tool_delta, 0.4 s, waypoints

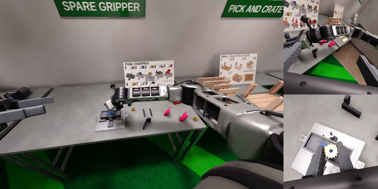R -180 418 421, -44 77 46, 72 0 70, 24. L -273 184 192, 81 20 55, 59 -37 -72, 110. Base. Camera 525, 0 61 79, 100 0 0

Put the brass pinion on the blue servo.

R494481533499500501477 L500500500
